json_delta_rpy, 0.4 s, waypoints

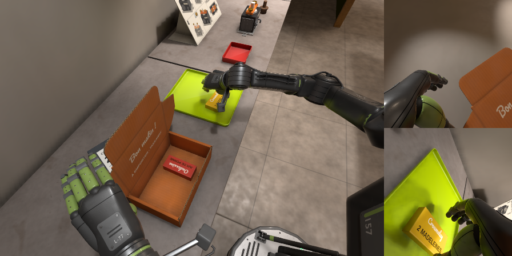R 536 -443 66, -7 -50 -86, 99 -13 -1, 72, tips 15 3 124, 21 90 126, 4 91 125, -13 91 121, -27 91 108. L 582 96 275, 72 -38 -57, -51 27 -82, 96, tips 15 12 123, 21 -106 124, 4 -106 125, -13 -107 122, -28 -104 102. Base. Camera 367 166 645, 26 -55 -79, -91 -41 -2

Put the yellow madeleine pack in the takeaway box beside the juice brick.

{"right": {"position": {"x": -1.7, "y": -10.0, "z": -42.9}, "rotation": {"roll": 0.0, "pitch": -0.1, "yaw": 0.0}, "thumb": {"thumb_x": 0.1, "thumb_y": 0.1, "thumb_z": 0.0}, "index": {"index_x": 0.0, "index_y": 0.2, "index_z": 0.0}, "middle": {"middle_x": 0.0, "middle_y": 0.1, "middle_z": -0.1}, "ring": {"ring_x": 0.0, "ring_y": 0.1, "ring_z": 0.0}, "little": {"little_x": -0.3, "little_y": 0.9, "little_z": 0.0}}, "left": {"position": {"x": 0.0, "y": -0.1, "z": -0.2}, "rotation": {"roll": -0.1, "pitch": 0.0, "yaw": 0.0}, "thumb": {"thumb_x": -0.1, "thumb_y": -0.1, "thumb_z": 0.0}, "index": {"index_x": 0.0, "index_y": 0.1, "index_z": 0.0}, "middle": {"middle_x": 0.0, "middle_y": 0.1, "middle_z": 0.0}, "little": {"little_x": 0.0, "little_y": 0.1, "little_z": 0.0}}}
